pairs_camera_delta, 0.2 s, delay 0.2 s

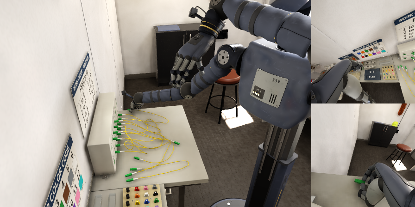R -168 49 1593, -39 73 56, 20 -53 83, 0, tips 18 35 106, 19 56 108, 7 43 66, -9 41 59, -21 40 54. L 102 -84 722, 5 85 53, 84 -32 44, 96, tips 15 12 123, 21 -106 124, 4 -106 125, -13 -107 122, -28 -104 102. Base. Camera 1787, -5 -85 -53

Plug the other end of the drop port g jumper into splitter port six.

R: position x=+6 y=-28 z=-40 rotation rx=+0.0 ry=-1.2 rz=-0.7 grip=+1 thumb thumb_x=+2 thumb_y=+19 thumb_z=-11 index index_x=+4 index_y=-18 index_z=-12 middle middle_x=+0 middle_y=+1 middle_z=-3 ring ring_x=-1 ring_y=+2 ring_z=-3 little little_x=+0 little_y=+1 little_z=-1 | L: position x=+1 y=+0 z=+0 | base forward=+0 left=+0 turn_left=+0.0
